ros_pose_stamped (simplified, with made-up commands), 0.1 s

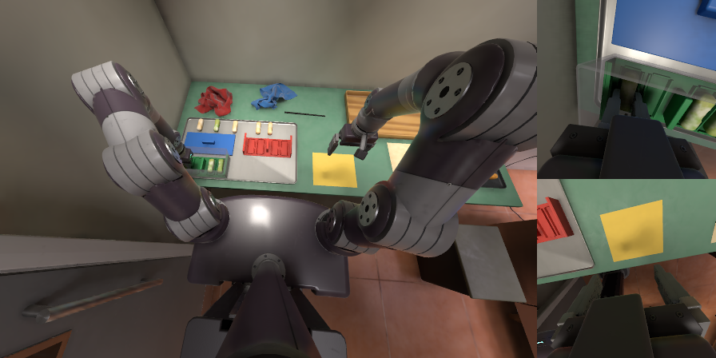R 338 -238 218, 0 0 -100, 0 -100 0, 94. L 319 414 34, -1 16 -99, 5 -99 -16, 24. Base. Camera -3 6 775, 36 3 -93, 8 -100 0
right_pose: {position: {x: 0.3381, y: -0.2382, z: 0.2184}, orientation: {x: 1.000, y: 0.000, z: -0.001, w: 0.000}}
right_gripper: {position: 0.0940}
left_pose: {position: {x: 0.3192, y: 0.4140, z: 0.0337}, orientation: {x: -0.996, y: -0.027, z: 0.002, w: 0.081}}
left_gripper: {position: 0.0236}
base: {forward: 0.0000, left: 0.0000, turn_left: 0.000}

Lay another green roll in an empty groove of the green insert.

right_pose: {position: {x: 0.3383, y: -0.2381, z: 0.2183}, orientation: {x: 1.000, y: 0.000, z: -0.001, w: 0.000}}
left_pose: {position: {x: 0.3192, y: 0.4137, z: 0.0337}, orientation: {x: -0.996, y: -0.027, z: 0.002, w: 0.082}}
left_gripper: {position: 0.0336}
